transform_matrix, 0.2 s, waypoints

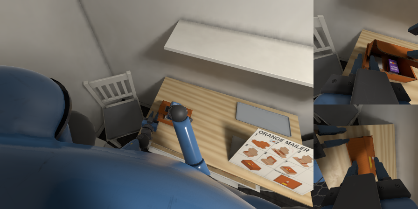R 444 72 215, 46 21 -86, 88 0 47, 50. L 413 168 137, 92 6 -38, 8 -100 4, 24. Base. Camera 91 25 898, 46 18 -87, 37 -93 0
right matrix: -0.101 0.883 0.459 0.444 0.978 0.003 0.210 0.072 0.184 0.470 -0.863 0.215; gripper: 0.050
left matrix: 0.378 0.084 0.922 0.413 0.065 -0.996 0.064 0.168 0.923 0.036 -0.382 0.137; gripper: 0.024
base: 0.000 0.000 0.000

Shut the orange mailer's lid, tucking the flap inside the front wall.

right matrix: -0.101 0.883 0.459 0.445 0.978 0.003 0.210 0.072 0.184 0.470 -0.863 0.214
left matrix: 0.501 0.075 0.862 0.412 0.049 -0.997 0.058 0.177 0.864 0.013 -0.504 0.143
